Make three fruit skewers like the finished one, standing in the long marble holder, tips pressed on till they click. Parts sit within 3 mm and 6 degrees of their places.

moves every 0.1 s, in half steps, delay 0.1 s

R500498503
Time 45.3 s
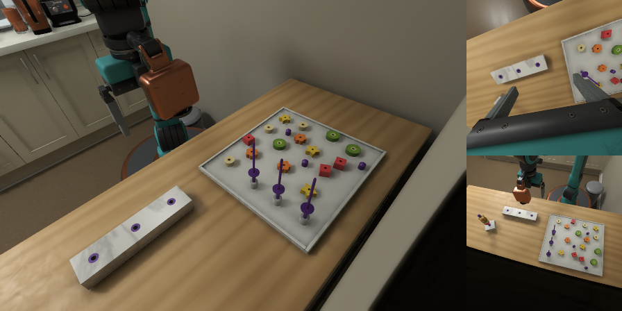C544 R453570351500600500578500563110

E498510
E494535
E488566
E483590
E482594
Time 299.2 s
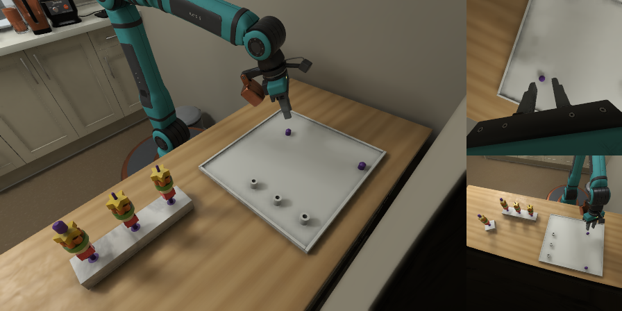C544 R533615412533594493481500402031

R508550509
R503532504
hold
hold
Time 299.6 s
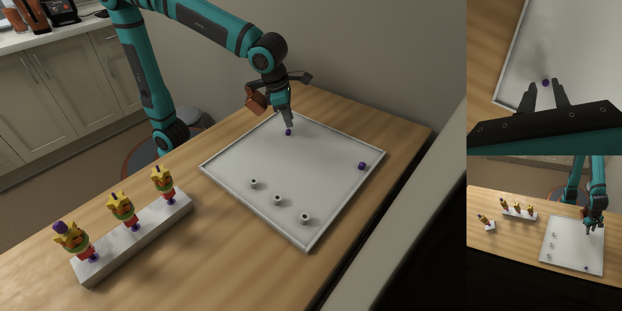C544 R534623413534594494481500402031

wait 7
R496498501
hold
hold
R498498500
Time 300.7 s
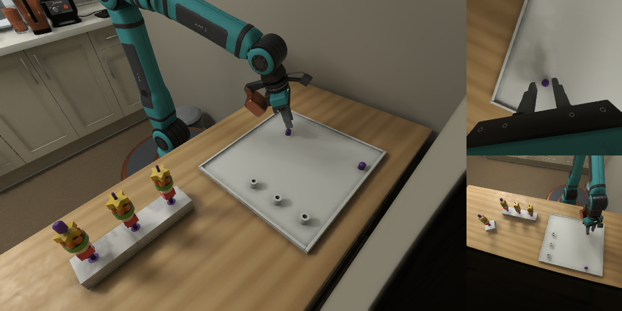C544 R534623413534594494481500402031

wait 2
R500512500
R500528500
R500542500
R498546502
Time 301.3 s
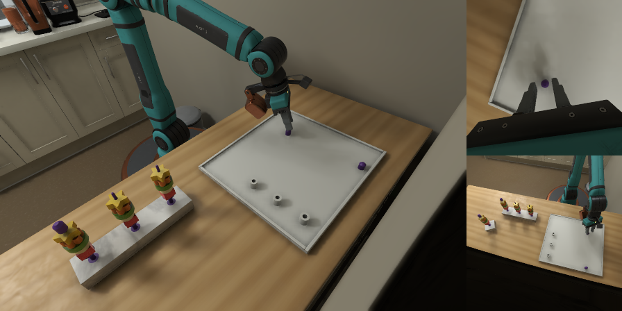C544 R534627412534594494481500402031

R498538502
R498526502
R498514500
hold
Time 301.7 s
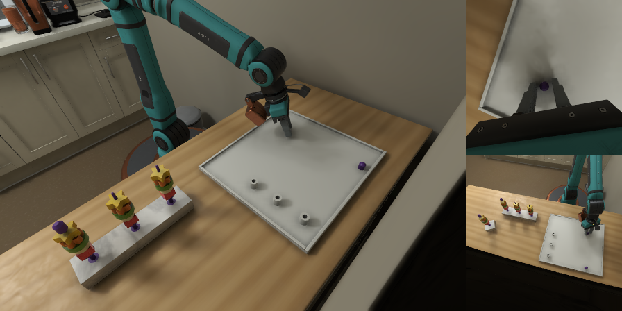C544 R534632413534594494481500402031

hold
hold
R498498500500500500469
hold
hold
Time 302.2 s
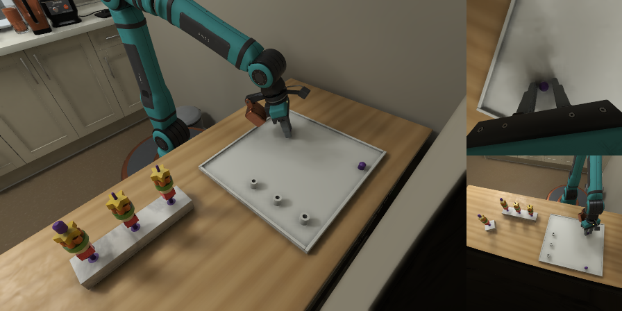C544 R534632413534594494481500402018

hold
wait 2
R493484497
R486470490
R467454476500502500500
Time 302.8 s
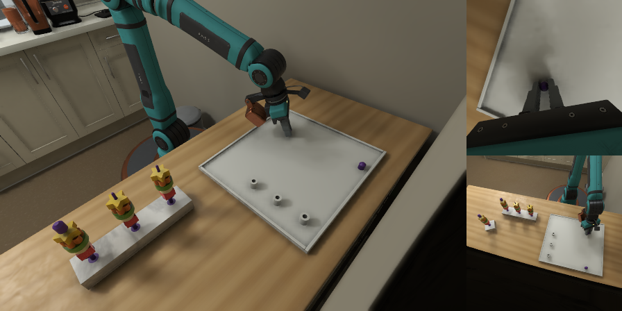C544 R534632412533594494481500402017

R448448461500506500500
R428442443500512500500
R413440432498516500500
R403442423498522500500
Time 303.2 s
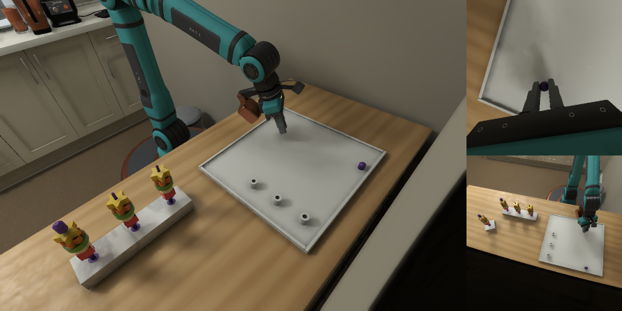C544 R526623405534594493477501403017

R398444420498524500500
R397448419500526500500
R394450418501528502500
R394450417499530503500
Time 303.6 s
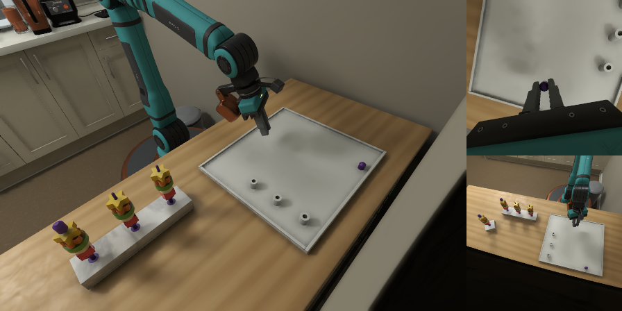C544 R509614392533594489465501406017

R396450417499530503500
R394452416498528501500
R393452417498528501500
R395452416498526501500
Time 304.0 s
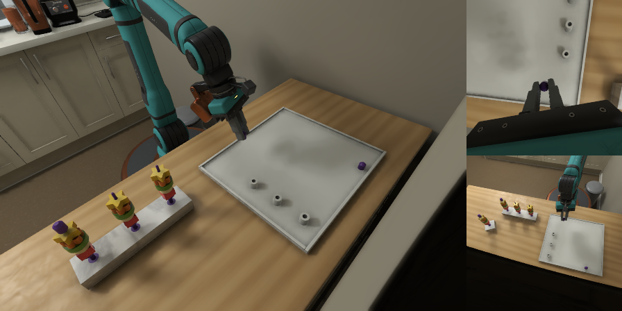C544 R492607378530594484450501413017

R395450418498526501500
R396452417498522501500
R395450417498518501500
R395452416498512501500
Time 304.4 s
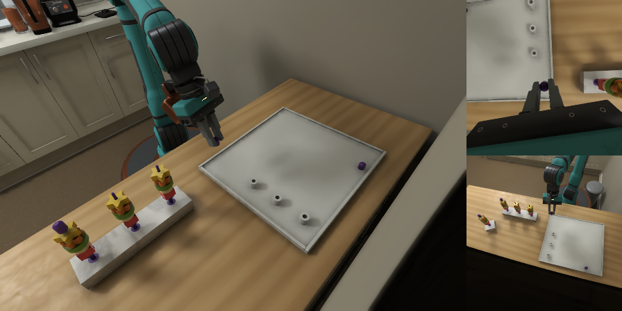C544 R475599365528594480439501421017

R395452415
R395454415
R394458416
R401464421
